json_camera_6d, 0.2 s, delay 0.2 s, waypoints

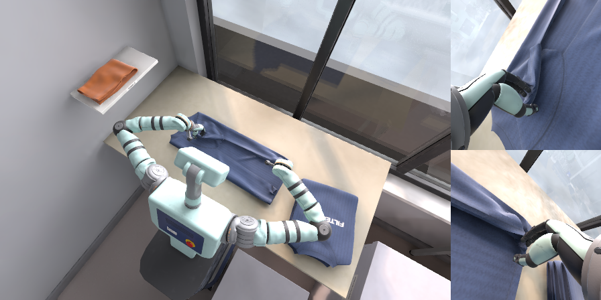R 307 111 1191, -5 51 86, 74 -56 38, 28, tips 12 19 105, 18 60 105, 4 60 105. L -153 -80 1297, -9 53 84, -78 49 -39, 28, tips 12 -19 105, 18 -60 105, 3 -60 106. Base. Camera 1151, -3 -46 -89
{"right": {"position": [0.307, 0.111, 1.191], "rotation": [-0.674, -0.649, 0.353, 0.737, -0.560, 0.378], "gripper": 0.028, "thumb": [0.012, 0.019, 0.105], "index": [0.018, 0.060, 0.105], "middle": [0.004, 0.060, 0.105]}, "left": {"position": [-0.153, -0.080, 1.297], "rotation": [0.619, 0.690, -0.374, -0.780, 0.490, -0.389], "gripper": 0.028, "thumb": [0.012, -0.019, 0.105], "index": [0.018, -0.060, 0.105], "middle": [0.003, -0.060, 0.106]}, "base": [0.000, 0.000, 0.000]}

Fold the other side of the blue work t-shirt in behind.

{"right": {"position": [0.300, 0.123, 1.185], "rotation": [-0.680, -0.644, 0.352, 0.727, -0.526, 0.441], "gripper": 0.028, "thumb": [0.013, 0.019, 0.105], "index": [0.018, 0.060, 0.105], "middle": [0.004, 0.060, 0.105]}, "left": {"position": [-0.162, -0.066, 1.290], "rotation": [0.612, 0.693, -0.380, -0.781, 0.457, -0.425], "gripper": 0.028, "thumb": [0.012, -0.019, 0.105], "index": [0.018, -0.060, 0.105], "middle": [0.003, -0.060, 0.106]}, "base": [0.000, 0.000, 0.000]}
